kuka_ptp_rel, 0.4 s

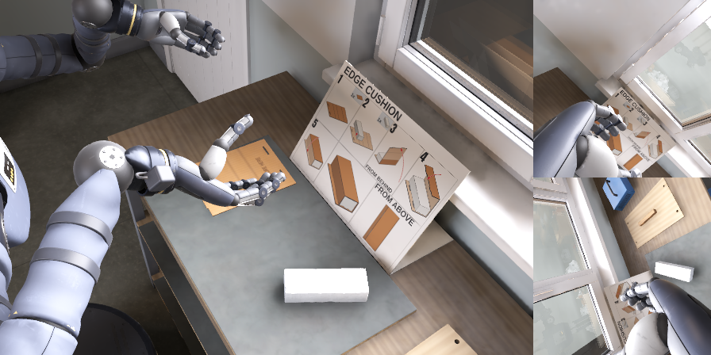R joints -10 103 37 141 -120 65 33, 491 -286 511, 93 35 10, 28 -49 -83, 83, tips 15 -1 125, 21 97 126, 4 98 125, -12 97 122, -28 98 106. L joints 56 29 -33 133 31 -97 136, 536 78 449, 55 -79 -28, -72 -62 32, 55, tips 15 -12 124, 21 -82 126, 4 -82 125, -12 -82 122, -27 -83 109. Torso joints 705. Camera 272 -813 1091, 27 61 -74, 92 -40 0

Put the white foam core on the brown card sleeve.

R: PTP_REL {A1 -7.48, A2 -15.43, A3 -6.86, A4 -3.56, A5 -8.07, A6 -27.63, A7 24.54}
R: GRIP(83.9)
R: SET_thumb({thumb_x 0.0, thumb_y -9.3, thumb_z -1.4})
R: SET_index({index_x 0.0, index_y 4.0, index_z -1.4})
R: SET_middle({middle_x 0.0, middle_y -0.7, middle_z 0.0})
L: PTP_REL {A1 -2.16, A2 4.66, A3 -3.74, A4 -7.27, A5 4.79, A6 9.24, A7 -13.95}
L: GRIP(31.2)
L: SET_thumb({thumb_x -0.1, thumb_y -3.1, thumb_z 0.1})
L: SET_index({index_x 0.0, index_y 9.5, index_z 0.1})
L: SET_middle({middle_x 0.0, middle_y 8.8, middle_z 0.1})
L: SET_ring({ring_x 0.0, ring_y 8.7, ring_z 0.1})
L: SET_little({little_x 0.4, little_y 5.2, little_z 0.5})
